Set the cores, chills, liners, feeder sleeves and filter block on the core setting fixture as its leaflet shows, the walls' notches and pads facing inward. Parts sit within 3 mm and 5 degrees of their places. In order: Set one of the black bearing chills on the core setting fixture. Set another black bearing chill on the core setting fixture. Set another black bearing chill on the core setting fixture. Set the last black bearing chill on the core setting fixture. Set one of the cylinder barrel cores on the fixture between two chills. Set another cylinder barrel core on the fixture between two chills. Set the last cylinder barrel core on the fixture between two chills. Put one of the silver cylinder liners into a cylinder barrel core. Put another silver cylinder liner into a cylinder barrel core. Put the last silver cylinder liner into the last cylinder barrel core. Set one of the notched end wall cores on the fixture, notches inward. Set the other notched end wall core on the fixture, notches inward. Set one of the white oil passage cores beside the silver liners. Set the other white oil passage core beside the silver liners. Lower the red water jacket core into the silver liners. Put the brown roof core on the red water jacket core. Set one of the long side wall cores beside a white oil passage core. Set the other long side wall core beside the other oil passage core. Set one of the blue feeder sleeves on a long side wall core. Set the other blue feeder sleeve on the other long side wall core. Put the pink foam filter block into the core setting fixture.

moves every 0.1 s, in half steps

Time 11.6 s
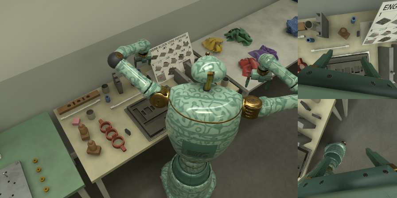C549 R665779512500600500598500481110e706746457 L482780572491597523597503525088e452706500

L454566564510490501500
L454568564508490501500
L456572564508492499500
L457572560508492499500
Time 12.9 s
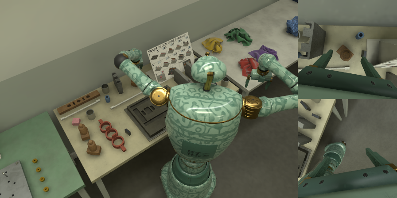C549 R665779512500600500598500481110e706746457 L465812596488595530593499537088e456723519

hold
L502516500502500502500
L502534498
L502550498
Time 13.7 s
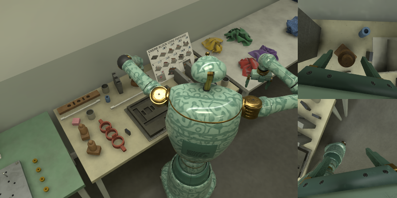C549 R665779512500600500598500481110e706746457 L465829596488594531593500537088e459730525

L500530500
L500514500
hold
hold
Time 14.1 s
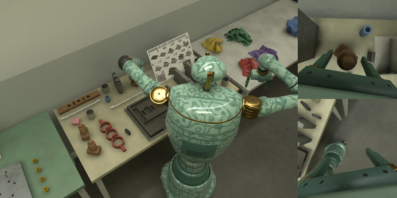C549 R665779512500600500598500481110e706746457 L465832596488594532593500537088e460732526

L500500498500500500460
L500500500500500500460
L500498500500500500469
L502498500
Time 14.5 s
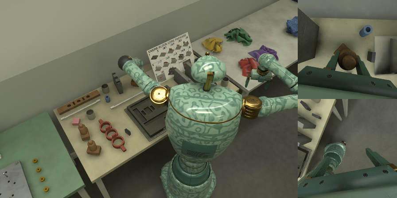C549 R664779512500600500598500481110e706746457 L465833596488594532593500537047e460732526

hold
hold
L500480500
L496466502
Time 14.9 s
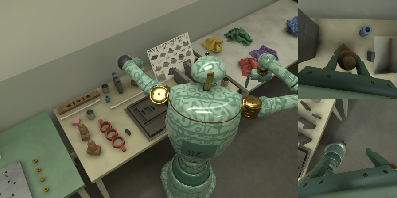C549 R665779512500600500598500481110e706746457 L465831596488594531593500537047e460732525

L473464513
L452472522
L439494530500498502500
L439512532
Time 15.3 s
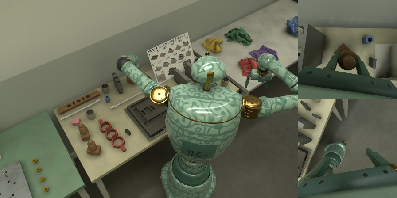C549 R664779512500600500598500481110e706746457 L455828601488594531593500537047e458734524

L456522522e512528515
L475522511e523510521
L491512507e525498519
Le516494512
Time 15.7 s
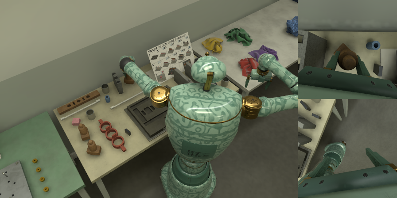C549 R665779512500600500598500481110e706747457 L450833604487594531593500537047e461738528

L498496500
hold
hold
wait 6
L502498498500500500514
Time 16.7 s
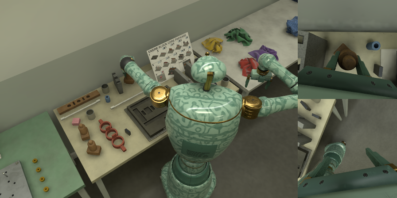C549 R665779512500600500598500481110e706747457 L450833604487594531593500537047e462738529

hold
hold
hold
L498490498
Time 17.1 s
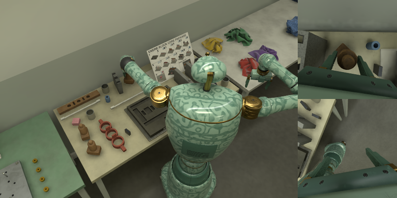C549 R665779512500600500598500481110e706747457 L450832604487594531593500537061e462738529

L498470498
L500446498
L502426500e494452483
L510422501498508500497e496452482
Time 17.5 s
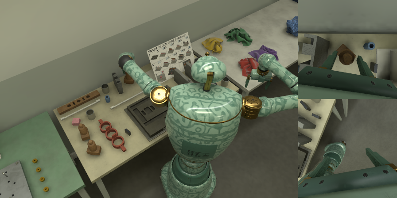C549 R665779512500600500598500481110e706746457 L450822604487594532593500537061e461731526

L522430501496524499507
L536450502492540499500
L549470504492554499500
L559490505494564497500
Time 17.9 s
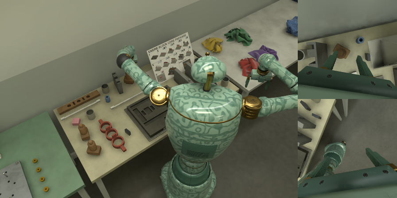C549 R665779512500600500598500481110e706747457 L457811605496595530599501510058e459727523

L565506504496570497500
L567518504498572496500
L567528506501572494500
L565536504505572493500
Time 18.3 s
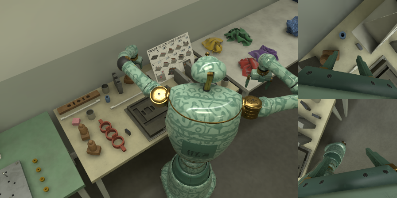C549 R665779512500600500598500481110e706747457 L472814606515596525591497458058e459734525

L567544504509572493500e528524529
L563546502511564493500e544500533
L538528501510540497500e533494524
L510510499506514499500e509496505
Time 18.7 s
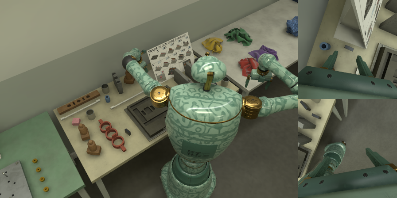C549 R665779512500600500598500481110e706747457 L483822606529593522566497425058e466737531

Le498500500
hold
L500498500
hold
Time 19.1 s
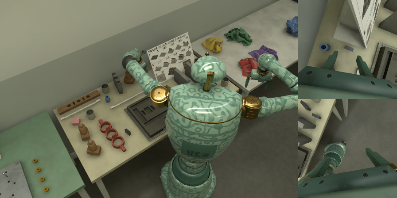C549 R665779512500600500598500481110e706747457 L484823606530593523564498423058e465736531

hold
L505486477
L512470454500502500500e468460466
L520454435500504500500e458450455
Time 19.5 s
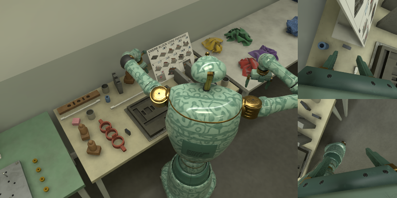C549 R665779512500600500598500481110e706747457 L485820602530593523564498423058e462732527

L523448425498504500500
L526444416498504502500e460444438
L525444412498504502500e459454432
L527440412498504502500e463458430
